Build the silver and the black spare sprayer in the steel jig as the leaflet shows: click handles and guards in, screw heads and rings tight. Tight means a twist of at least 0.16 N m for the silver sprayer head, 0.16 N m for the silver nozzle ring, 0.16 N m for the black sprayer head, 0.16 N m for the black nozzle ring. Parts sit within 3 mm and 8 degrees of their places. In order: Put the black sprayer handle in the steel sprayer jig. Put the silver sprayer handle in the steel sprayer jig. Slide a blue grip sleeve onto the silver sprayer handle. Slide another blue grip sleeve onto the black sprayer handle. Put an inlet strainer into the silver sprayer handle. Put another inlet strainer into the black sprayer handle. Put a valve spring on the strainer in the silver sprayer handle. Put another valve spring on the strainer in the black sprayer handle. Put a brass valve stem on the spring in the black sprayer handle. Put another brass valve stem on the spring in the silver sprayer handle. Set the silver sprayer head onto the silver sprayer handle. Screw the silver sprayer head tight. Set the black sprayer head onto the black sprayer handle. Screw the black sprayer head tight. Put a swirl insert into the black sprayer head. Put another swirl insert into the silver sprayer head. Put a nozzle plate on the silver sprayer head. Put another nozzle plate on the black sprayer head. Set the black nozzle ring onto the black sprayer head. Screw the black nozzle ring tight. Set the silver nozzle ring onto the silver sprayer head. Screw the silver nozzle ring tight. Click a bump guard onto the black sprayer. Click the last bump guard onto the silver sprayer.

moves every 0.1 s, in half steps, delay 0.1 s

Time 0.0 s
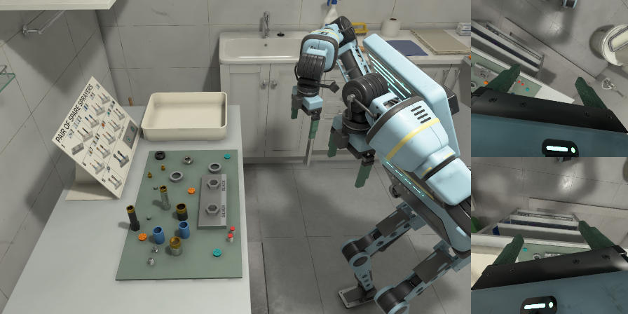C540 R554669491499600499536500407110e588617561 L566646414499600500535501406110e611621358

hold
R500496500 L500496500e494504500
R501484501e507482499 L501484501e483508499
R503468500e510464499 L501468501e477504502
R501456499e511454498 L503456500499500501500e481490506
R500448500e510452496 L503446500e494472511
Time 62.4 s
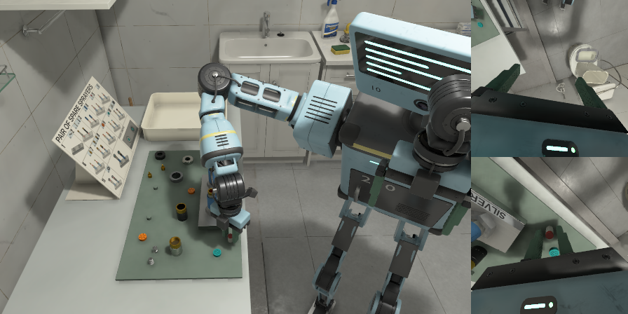C540 R495720417501600499580498440020e482623481 L572616351499600500585501448110e639598337

hold
hold
R499488501
R498476504
R498470504
R498470507
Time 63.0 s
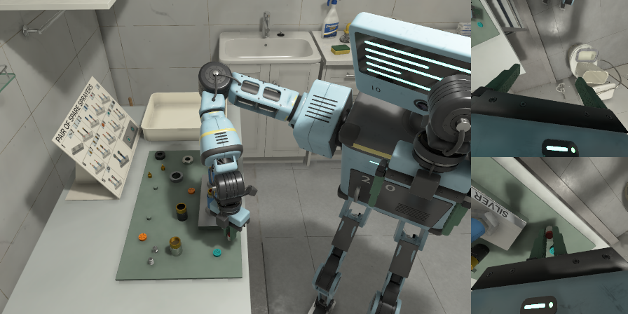C540 R495718418501600499580498440014e482623483 L572617351499600500585501448110e639598337

R495466515e508524550
R495460524e510544567
R495456527e513546564
R493462525e514524547
R495472524e514492530
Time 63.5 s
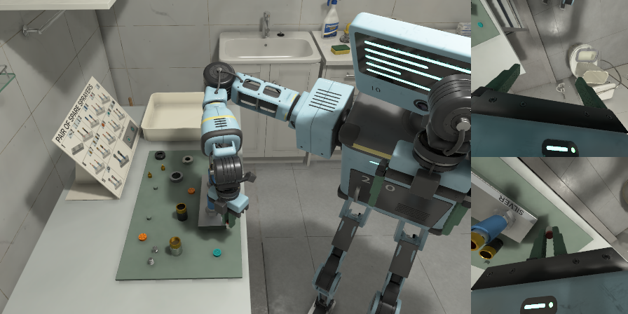C540 R493708422501600498581498441014e485630497 L572616351499600500585501448110e639598337

R492474521e516460518
R492476524
R492474524
R492474527
R485462546
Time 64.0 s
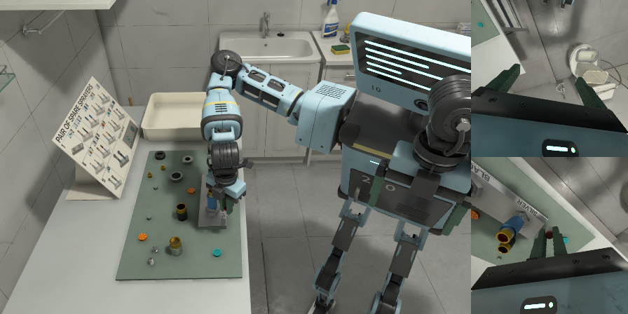C540 R492701428500600499581499441014e490621502 L572617351499600500585501448110e639598336

R480448570
R477444584
R475450588
R474458589
R473466592
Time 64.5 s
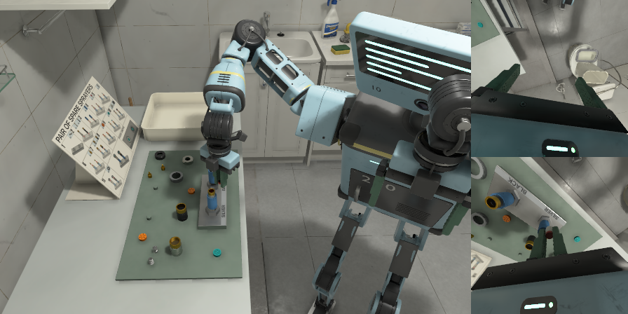C540 R487689447500600498581499441014e508603514 L572616351499600500585501448110e639598336

R476478590500498500500
R478490580
R483502562
R487510542
R490516525
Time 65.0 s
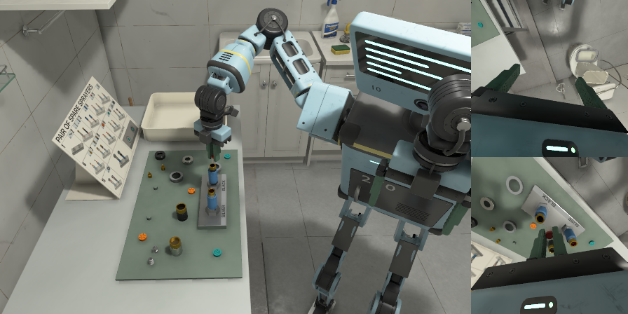C540 R480684468500600498581498441014e525599525 L572616351499600500585501448110e639598336

R495518515
R498518510
R498518507
R500512503
R500506500
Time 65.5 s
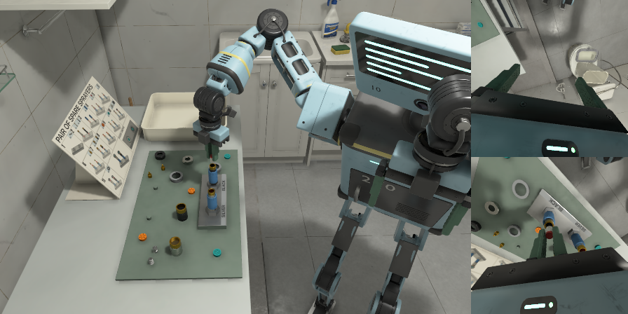C540 R479689473500600498581499441014e525600526 L572616351499600500585501448110e639598336

hold
hold
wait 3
R500508500
R499514501500500497500
R500514500
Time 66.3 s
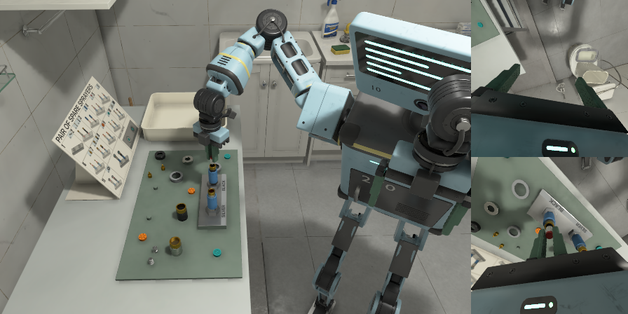C540 R479690473500600498581499441014e524600526 L572616351499600500585501448110e639598336

R499508499
R499504499
R499502499
hold
R501500501
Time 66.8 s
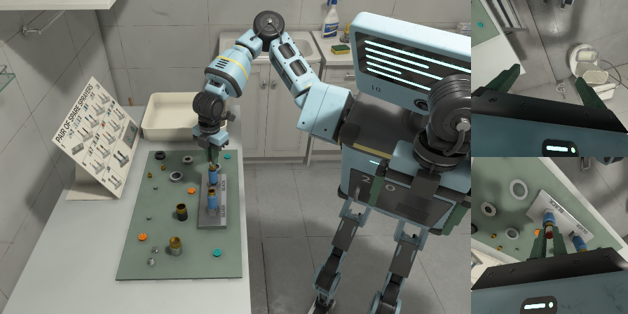C540 R479692472501600498581498441014e522601525 L572616351499600500585501448110e639598336

R501500504
hold
R499502501
R499504499
hold
hold
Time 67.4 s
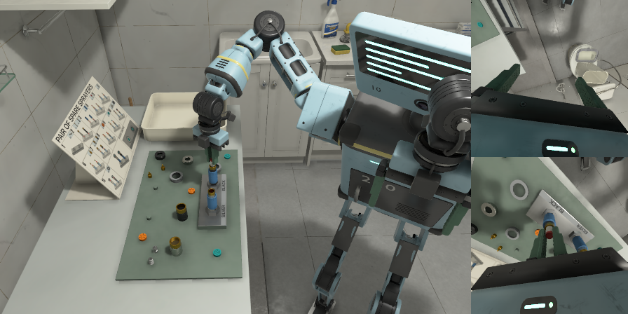C540 R479692473501600498581498441014e523601525 L572616351499600500585501448110e639598336

hold
hold
R500506500
R500512500
R500514500
R500510500
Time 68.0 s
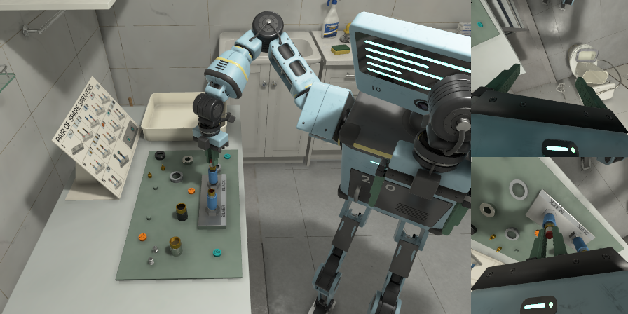C540 R479694473501600498581498441014e522601525 L572616351499600500585501448110e639598336

hold
R500502500
hold
hold
R500500500500500500518
hold
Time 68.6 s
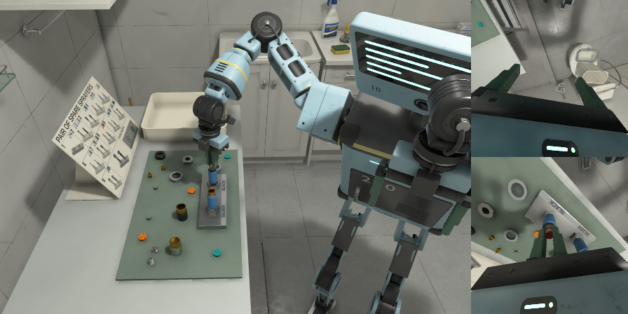C540 R479695473501600498581498441014e521602525 L572616351499600500585501448110e639598336

hold
hold
hold
hold
hold
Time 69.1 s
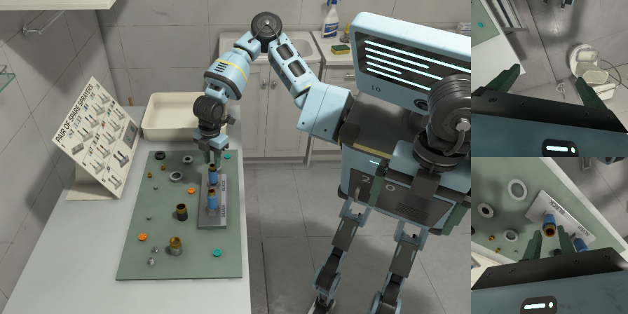C540 R479695472501600498581498441032e521602525 L572616351499600500585501448110e639598336

R499492496500500500503
R495484491
R490482480
R480484464
R467488441
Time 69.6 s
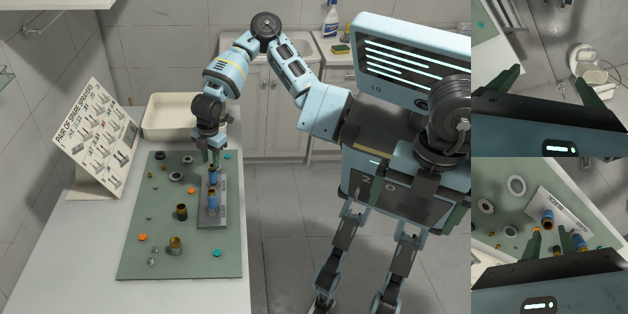C540 R477692469501600498581498441035e520602524 L572616351499600500585501448110e639598336

R455494422
R451502412500500503500
R450506410
R450512410
R453514413500498500500
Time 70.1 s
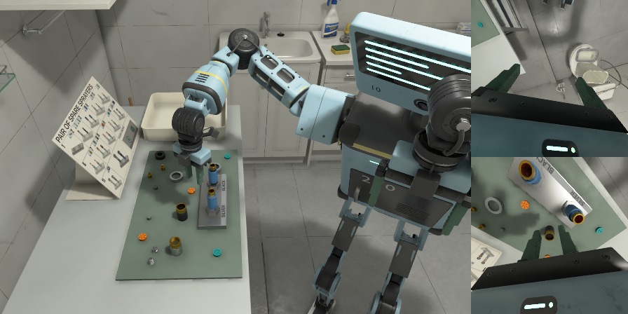C540 R465691448500600498581499441035e502611514 L572616351499600500585501448110e639598337

R461516428
R468514442
R475512449
R475514452e469648460
R474518454e478654447
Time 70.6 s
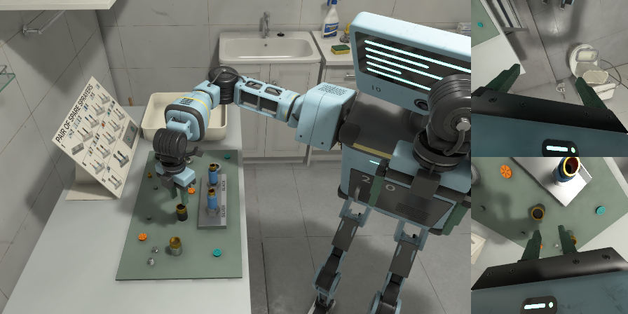C540 R455695431500600499581499442035e487636503 L572616351499600500585501448110e639598337

R474516448
R474516448
R467522435e488548422
R459532423e487530409
R455538419e491526405
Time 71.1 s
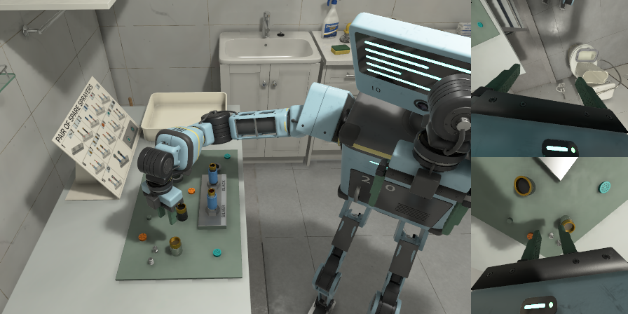C540 R448699418500600498581499442035e482664485 L572616351499600500585501448110e639598337

R458542422
R466542436499498501500
R472540452
R481534471
R488526484
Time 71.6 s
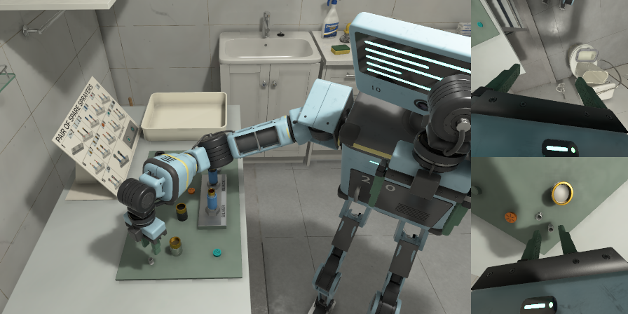C540 R437710398500600498582499443035e482670462 L572616351499600500585501448110e639598337

R492522491
R497520494
R499514499
hold
hold
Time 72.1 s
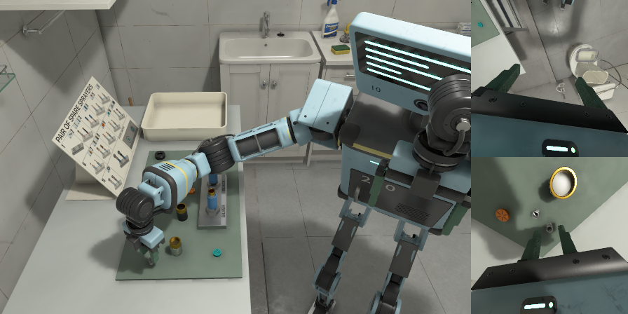C540 R436715396499600497582499443035e482672459 L572616351499600500585501448110e639598337

hold
hold
R500512500500498500500
R500522500
R500524500500498500500
R500518500
